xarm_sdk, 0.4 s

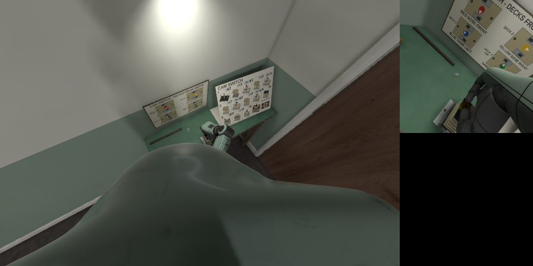R 504 -156 73, 3 1 -100, 90 44 3, 7, tips 23 37 128, 24 74 131, 8 53 78, -13 51 70. Camera 91 -14 965, 44 -10 -89, -22 -98 0
arm.set_servo_cartesian([503.9, -156.1, 73.2, 178.0, 0.5, 116.3])
arm.set_gripper_position(55)
arm.move_thumb(22.6, 37.3, 128.2)
arm.move_index(23.7, 74.1, 130.7)
arm.move_middle(8.3, 53.5, 78.5)
arm.move_ring(-13.3, 50.5, 69.7)

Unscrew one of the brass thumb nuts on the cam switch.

arm.set_servo_cartesian([504.1, -154.2, 71.2, 178.4, 0.0, 151.7])
arm.set_gripper_position(0)
arm.move_thumb(22.5, 42.0, 127.0)
arm.move_index(24.7, 66.1, 127.6)
arm.move_middle(8.3, 54.0, 76.5)
arm.move_ring(-13.3, 50.9, 68.8)
